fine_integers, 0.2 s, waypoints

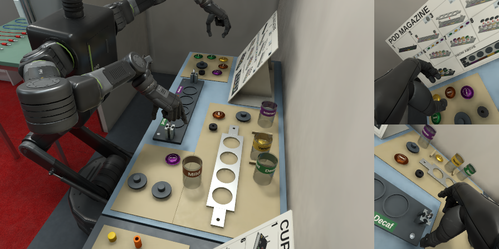R 399 -141 88, 0 2 -100, 100 4 0, 68, tips 15 -10 123, 15 102 125, 6 44 75, -10 40 66, -21 39 60. L 468 377 191, 0 0 -100, -98 -17 0, 44, tips 15 -17 124, 24 -77 126, 6 -76 125, -10 -40 66, -22 -40 59. Base. Camera 630 -805 660, -19 74 -65, 97 25 0
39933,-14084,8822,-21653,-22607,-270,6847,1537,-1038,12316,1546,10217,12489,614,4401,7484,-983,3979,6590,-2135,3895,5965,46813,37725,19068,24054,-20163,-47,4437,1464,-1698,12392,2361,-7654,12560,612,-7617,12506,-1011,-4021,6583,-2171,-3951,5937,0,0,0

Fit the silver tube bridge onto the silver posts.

41872,-14885,9944,-23187,-21050,-266,4845,1537,562,12216,1546,9017,12589,611,4398,7465,-988,3975,6580,-2114,3893,5977,46819,37721,19068,24052,-20162,-52,4417,1464,-1726,12389,2300,-7588,12556,599,-7685,12505,-1012,-4032,6547,-2154,-3873,5864,-2,-8,-1
